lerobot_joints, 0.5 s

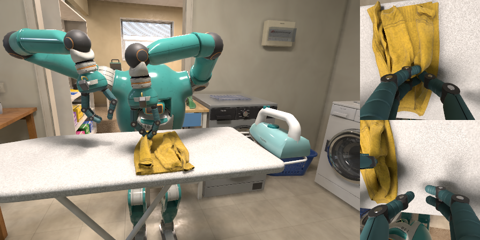R joints 148 89 -102 119 -57 77 -31, 428 -196 986, 1 23 -97, -6 -97 -23, 20, tips 0 -19 145, 12 18 146, -12 18 146. L joints 146 28 -102 75 -57 83 -27, 505 -58 945, 0 9 -100, -11 -99 -9, 0, tips 0 5 146, 12 -6 147, -12 -4 147. Torso joints 368. Camera 1115 -94 1165, -94 22 -28, 22 98 2
{"right_j1.pos": 148.0, "right_j2.pos": 89.0, "right_j3.pos": -101.9, "right_j4.pos": 119.3, "right_j5.pos": -57.2, "right_j6.pos": 76.6, "right_j7.pos": -30.9, "right_grip.pos": 16, "right_thumb_x.pos": 0.0, "right_thumb_y.pos": -19.2, "right_thumb_z.pos": 145.1, "right_index_x.pos": 11.5, "right_index_y.pos": 17.8, "right_index_z.pos": 146.4, "right_middle_x.pos": -11.5, "right_middle_y.pos": 18.4, "right_middle_z.pos": 146.3, "left_j1.pos": 146.3, "left_j2.pos": 28.3, "left_j3.pos": -102.1, "left_j4.pos": 74.8, "left_j5.pos": -57.4, "left_j6.pos": 82.8, "left_j7.pos": -27.1, "left_grip.pos": 0, "left_thumb_x.pos": 0.0, "left_thumb_y.pos": 5.4, "left_thumb_z.pos": 146.4, "left_index_x.pos": 11.5, "left_index_y.pos": -5.8, "left_index_z.pos": 147.0, "left_middle_x.pos": -11.5, "left_middle_y.pos": -4.2, "left_middle_z.pos": 147.3, "t1.pos": 367.5}

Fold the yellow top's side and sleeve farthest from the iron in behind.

{"right_j1.pos": 148.0, "right_j2.pos": 89.1, "right_j3.pos": -101.8, "right_j4.pos": 119.4, "right_j5.pos": -57.2, "right_j6.pos": 76.6, "right_j7.pos": -30.9, "right_grip.pos": 16, "right_thumb_x.pos": 0.0, "right_thumb_y.pos": -20.0, "right_thumb_z.pos": 145.0, "right_index_x.pos": 11.5, "right_index_y.pos": 17.7, "right_index_z.pos": 146.4, "right_middle_x.pos": -11.5, "right_middle_y.pos": 19.2, "right_middle_z.pos": 146.7, "left_j1.pos": 146.0, "left_j2.pos": 20.1, "left_j3.pos": -104.0, "left_j4.pos": 67.3, "left_j5.pos": -58.3, "left_j6.pos": 87.3, "left_j7.pos": -27.0, "left_grip.pos": 0, "left_thumb_x.pos": 0.0, "left_thumb_y.pos": -24.1, "left_thumb_z.pos": 127.3, "left_index_x.pos": 11.5, "left_index_y.pos": 16.0, "left_index_z.pos": 134.8, "left_middle_x.pos": -11.5, "left_middle_y.pos": 18.9, "left_middle_z.pos": 133.9, "t1.pos": 367.5}
